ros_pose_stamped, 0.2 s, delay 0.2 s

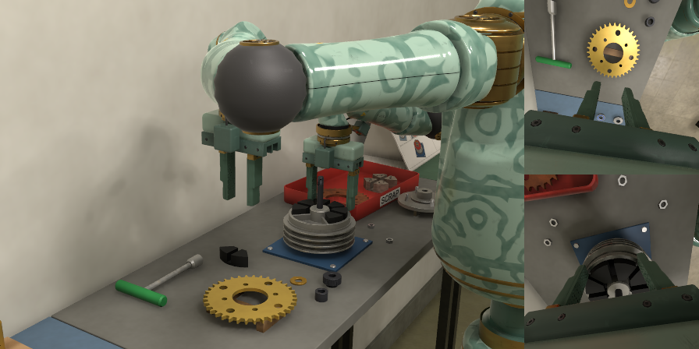R 389 -42 928, 0 1 -100, -100 0 0, 75. L 359 305 1051, 1 0 -100, -100 1 -1, 34. Base. Camera -196 1081 1402, 53 -79 -32, -83 -56 0
right_pose: {position: {x: 0.3885, y: -0.0420, z: 0.9279}, orientation: {x: -0.706, y: 0.708, z: 0.003, w: 0.003}}
right_gripper: {position: 0.0755}
left_pose: {position: {x: 0.3592, y: 0.3054, z: 1.0514}, orientation: {x: -0.704, y: 0.711, z: -0.002, w: 0.001}}
left_gripper: {position: 0.0338}
base: {forward: 0.0000, left: 0.0000, turn_left: 0.000}

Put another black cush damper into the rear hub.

right_pose: {position: {x: 0.3888, y: -0.0421, z: 0.9603}, orientation: {x: -0.706, y: 0.708, z: 0.003, w: 0.002}}
left_pose: {position: {x: 0.3957, y: 0.2635, z: 1.0194}, orientation: {x: -0.695, y: 0.719, z: -0.002, w: 0.000}}
left_gripper: {position: 0.0812}
